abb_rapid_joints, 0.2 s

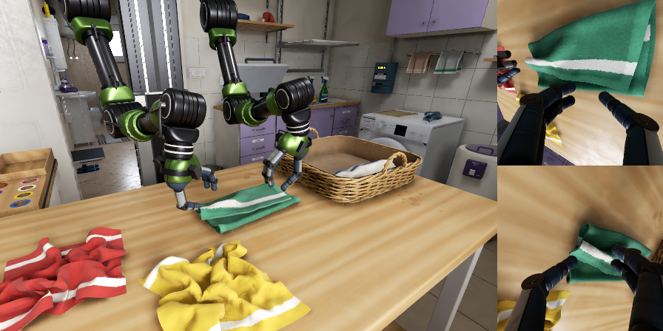R joints -14 23 85 -15 -105 -112, 565 -68 949, -25 36 -90, -47 77 43, 49, tips 0 -12 145, 12 54 146, -12 54 146. L joints -4 23 87 -12 -109 -99, 594 144 965, -7 -47 -88, 13 87 -47, 34, tips 0 37 146, 12 -15 146, -12 -14 147. Torso joints 698. Base. Camera 1113 -244 1263, -80 47 -36, 50 86 0
T_ROB_R: MoveAbsJ [-14.2,23.3,85.1,-14.5,-104.6,-111.9], vmax, fine, tool0;
T_ROB_R: g_MoveTo 49.4;
T_ROB_R: Set_thumb [0.0,-12.4,145.4];
T_ROB_R: Set_index [11.5,54.3,146.2];
T_ROB_R: Set_middle [-11.5,53.9,146.4];
T_ROB_L: MoveAbsJ [-3.8,23.4,87.3,-12.4,-109.0,-99.1], vmax, fine, tool0;
T_ROB_L: g_MoveTo 34.3;
T_ROB_L: Set_thumb [0.0,36.7,145.5];
T_ROB_L: Set_index [11.5,-15.0,146.5];
T_ROB_L: Set_middle [-11.5,-14.4,146.7];
Set_torso [698.3];
Set_base [0.0,0.0,0.0];

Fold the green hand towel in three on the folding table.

T_ROB_R: MoveAbsJ [-11.3,26.5,77.9,-10.3,-109.5,-107.0], vmax, fine, tool0;
T_ROB_R: g_MoveTo 50.0;
T_ROB_R: Set_thumb [0.0,-11.9,144.9];
T_ROB_R: Set_index [11.5,54.9,146.6];
T_ROB_R: Set_middle [-11.5,53.8,146.2];
T_ROB_L: g_MoveTo 34.5;
T_ROB_L: Set_thumb [0.0,36.5,145.4];
T_ROB_L: Set_index [11.5,-15.3,147.0];
T_ROB_L: Set_middle [-11.5,-14.7,146.8];
